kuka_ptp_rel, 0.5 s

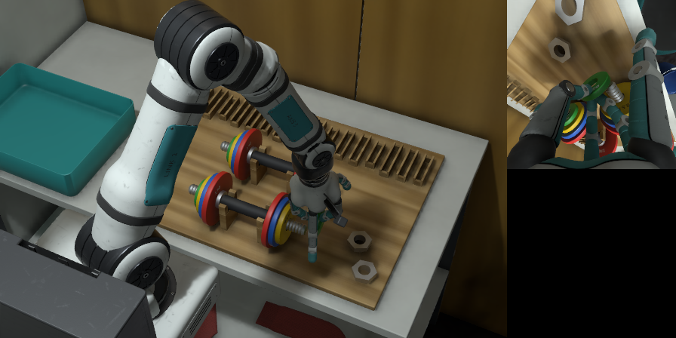R joints 23 25 128 14 18 -125, 478 -158 119, 18 0 -98, 0 100 0, 7, tips 0 -12 145, 96 -31 143, 6 9 146, -6 9 145, -89 -29 145. Torso joints 737. Base. Camera -482 -537 1354, 60 33 -73, 45 -89 -3

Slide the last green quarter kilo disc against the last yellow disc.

PTP_REL {A1 0.69, A2 -0.73, A3 2.55, A4 1.45, A5 -1.24, A6 -2.15}
GRIP(10.9)
